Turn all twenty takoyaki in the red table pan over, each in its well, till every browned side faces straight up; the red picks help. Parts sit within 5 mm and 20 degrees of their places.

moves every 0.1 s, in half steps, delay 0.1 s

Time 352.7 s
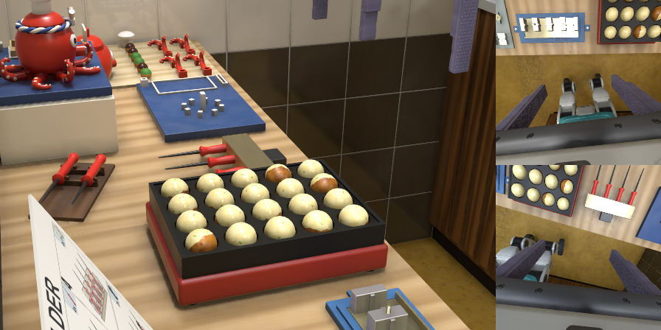C525 R535570524500600500458500591128e580509584 L571567444500600500458500591128e617509385

hold
R500506500 L500506500
R500520500e500518500 L500520500e500518500
R500536500e500536500 L500536500e500536500
R500544500e500544500 L500544500e500544500
R500542500e500542500 L500542500e500542500
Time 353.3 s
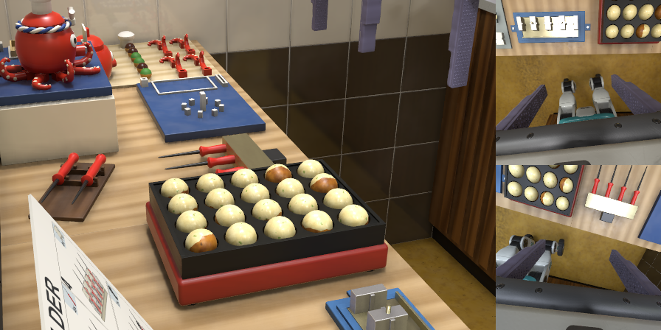C525 R536576524500600500458500591128e580513584 L571573444500600500458500591128e617513385

R500536500e500540500 L500536500e500540500
R500522500e500528498 L500522500e502528502
L500508500
R500500500
hold
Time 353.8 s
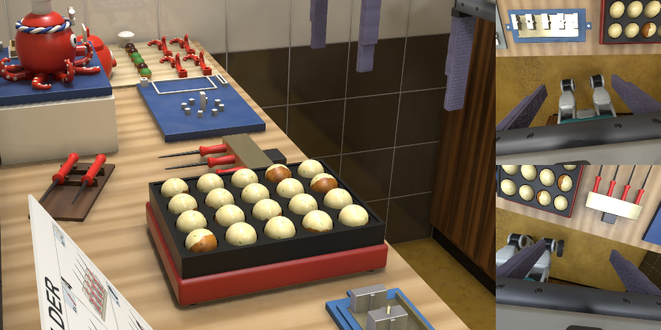C525 R536582524500600500458500591128e580522584 L571579444500600500458500591128e617522385

hold
hold
B502500504
B510500516
B521501532
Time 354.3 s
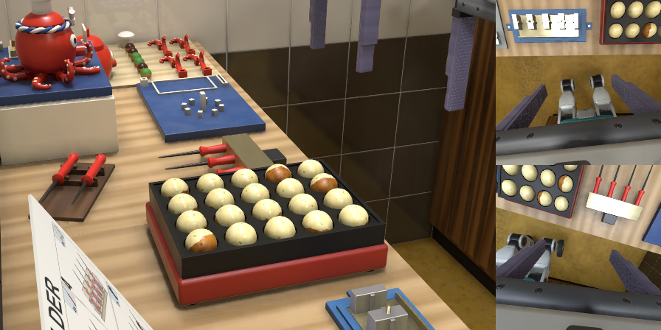C525 R535582522500600500457500590128e579521584 L571579443500600500457500590128e617521385

R494502494 B531501548
B537502558
B540502562
L502500498 B538502559
B532502550
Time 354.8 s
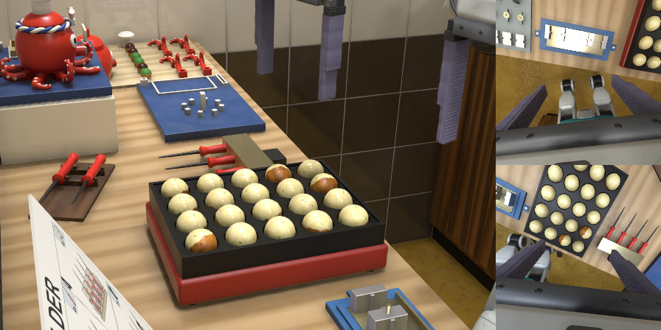C525 R513583487500600500440500580128e547521559 L564579417500600500439500580128e621521371

B522501536
L501498503 B511500519
R502498505 L501498504
R502500507
hold
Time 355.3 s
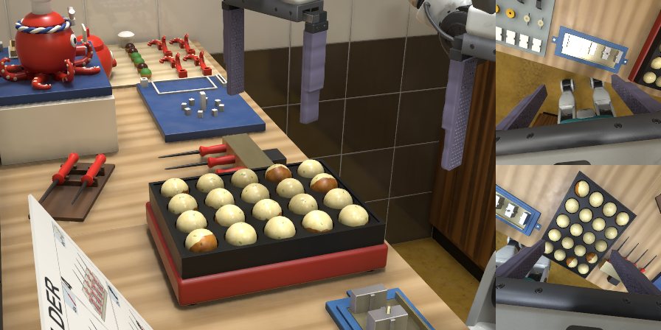C525 R506583470500600500432500574128e530521541 L564579405500600500432500574128e625521362

L500500500
hold
hold
R497502503500502500460
R479510516501516498460
R459520532499532496460
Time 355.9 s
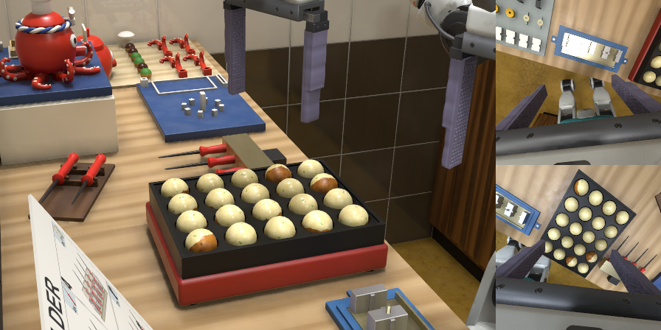C525 R506583471500600500433500574128e530522542 L564579405500600500432500574128e625521363

R446530544500546494500
R437534552501558492500
R438532550501562492460
R441530547498562493460
R441530545498562495469
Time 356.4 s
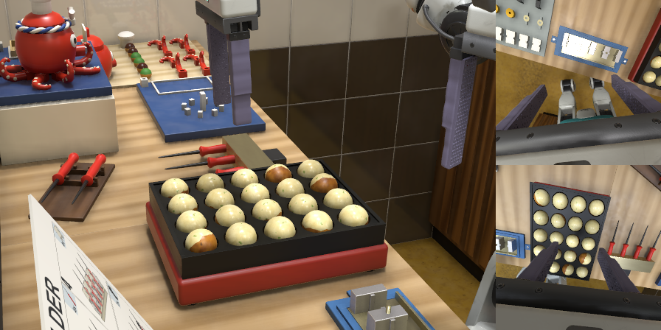C525 R491590483507600498473504596071e528529546 L564579405500600500432500574128e625521363

R445530542496560494500
R445528540496560494500
R443526539496562494500
R444528537495562496500
R446528538494562498500
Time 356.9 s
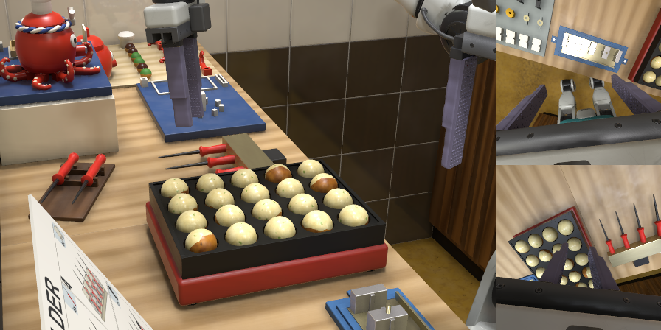C525 R475598494510599488533508594040e527536549 L564579405500600500432500574128e625521363

R443528539492562497500
R442528539492560499500
R441528540494560500500
R438528542493562502500
R436532543493562502500
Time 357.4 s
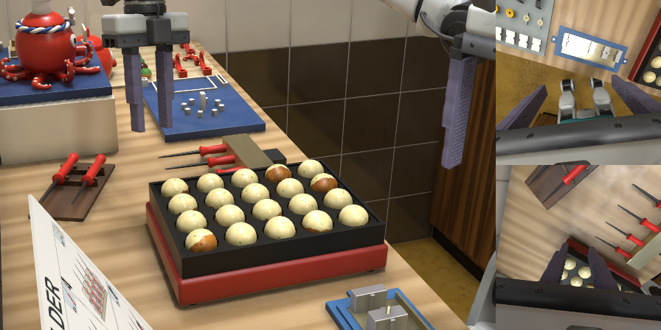C525 R459606505502597477580512559040e526542552 L564579405500600500432500574128e625521363

R433534546492560504500
R429536549492560504500
R427538550492558504500
R435534545496544505500
R452526534499526504500
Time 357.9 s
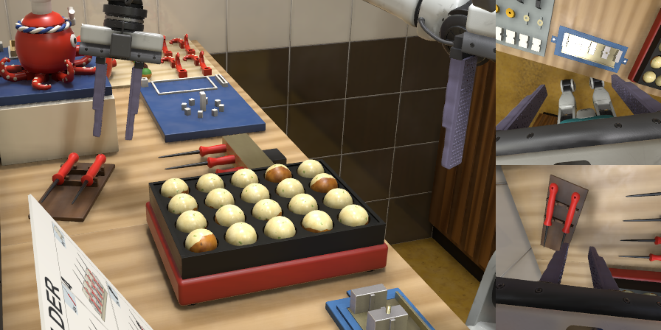C525 R441616519486595473599515503040e524547551 L564579405500600500432500574128e625521363

R472512518499512504500
hold
hold
hold
R496526501
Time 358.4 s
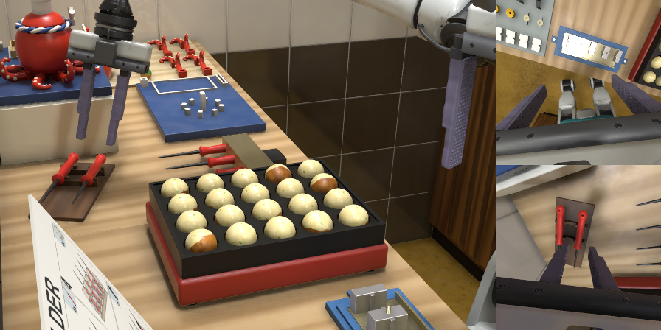C525 R434619524481595474598517491040e522548548 L564579405500600500432500574128e625521363

R493550502
R490560503
R489558502
R491546501
R496530501
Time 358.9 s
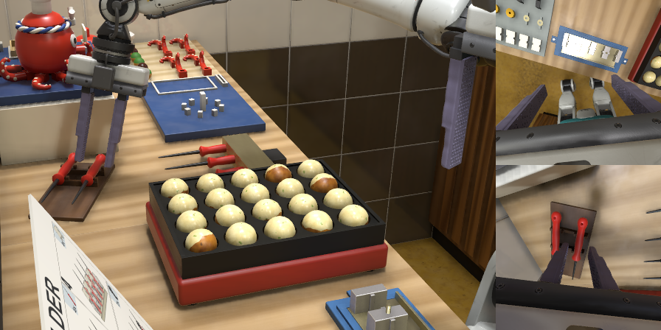C525 R432632524481595474598517491040e518551545 L564579405500600500432500574128e625521363

R497514501
hold
hold
R501500498500500500460
hold
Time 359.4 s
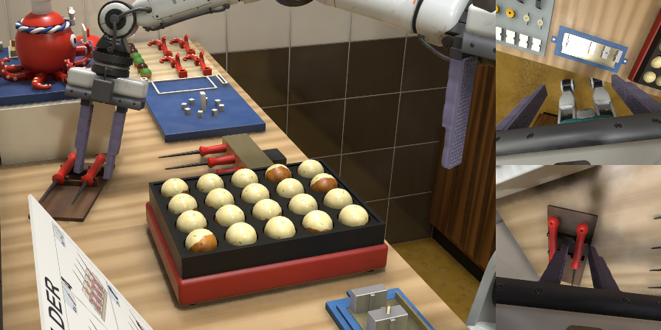C525 R432636524481595474598518491040e517553543 L564579405500600500432500574128e625521363

R500500500
hold
hold
hold
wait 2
R503480499
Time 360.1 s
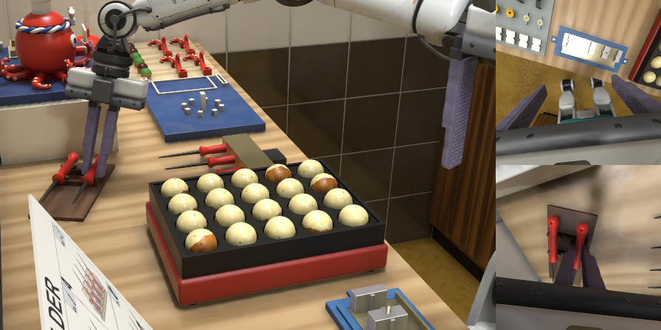C525 R432636524481595474598518491014e517553543 L564579405500600500432500574128e625521363

R509456499
R518424498503492497500
R531402492506484496500
R550402480510474495500
R569418467513468494500
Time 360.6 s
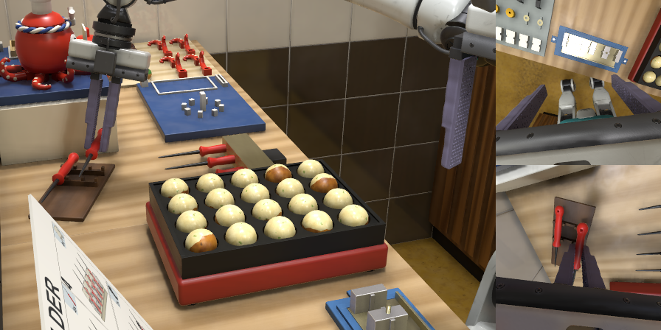C525 R435620523483595475599517497014e521547547 L564579405500600500432500574128e625521363

R584444454513464494500
R594466444515460495500
R600480440515458495500
R601486438514458497500
R601488438516456497500
